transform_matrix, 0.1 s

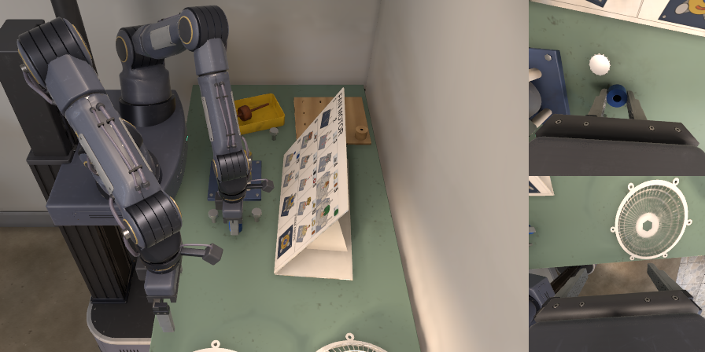R 231 -542 256, 0 0 -100, 0 -100 0, 110. L 321 -189 17, 0 0 -100, -1 -100 0, 35. Base. Camera 402 -1026 1086, 0 69 -73, 100 0 0
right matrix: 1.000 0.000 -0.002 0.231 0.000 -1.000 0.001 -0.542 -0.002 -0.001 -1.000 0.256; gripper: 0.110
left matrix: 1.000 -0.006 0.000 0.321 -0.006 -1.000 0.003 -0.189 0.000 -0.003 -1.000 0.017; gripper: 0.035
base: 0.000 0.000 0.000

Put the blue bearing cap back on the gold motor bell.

right matrix: 1.000 0.000 -0.002 0.231 0.000 -1.000 0.000 -0.542 -0.002 0.000 -1.000 0.256
left matrix: 1.000 -0.006 0.001 0.320 -0.006 -1.000 0.002 -0.189 0.001 -0.002 -1.000 0.033; gripper: 0.000
